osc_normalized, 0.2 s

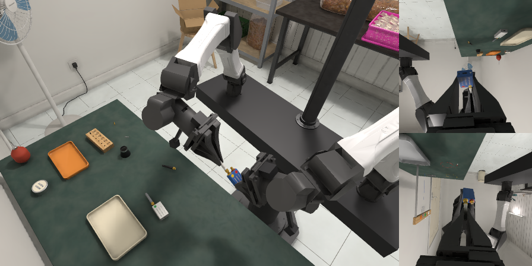R 431 16 214, -22 90 -36, -97 -23 3, 6. L 407 87 176, 13 -89 -44, 98 17 -5, 29. Camera 706 284 741, -42 -53 -74, -79 61 1

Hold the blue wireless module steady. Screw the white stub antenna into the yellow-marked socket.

[0.005, -0.001, 0.008, -0.160, 0.501, -0.324, 0.96, 0.006, -0.002, 0.006, -0.007, 0.009, 0.012, 0.35]
